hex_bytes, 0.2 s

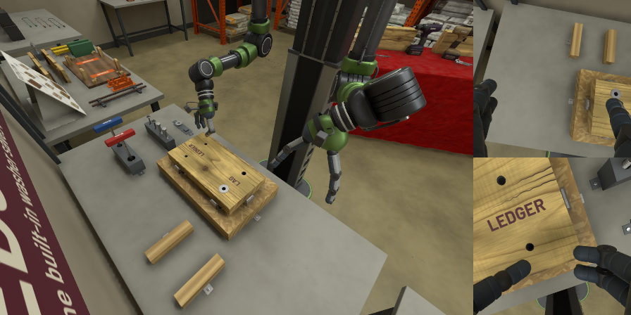R -126 578 681, -16 98 -10, -48 1 87, 44, tips 0 -31 129, 12 30 131, -12 30 131. L 159 392 302, -31 88 -36, -77 0 64, 126, tips 0 75 145, 12 -73 147, -12 -74 147. Base. Camera 1525, 1 73 68, 100 -2 0

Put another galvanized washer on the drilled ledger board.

7E1A3F83380180A800A5E800800800800800800800800800801804800800800800000800800800800800800800800800800800800
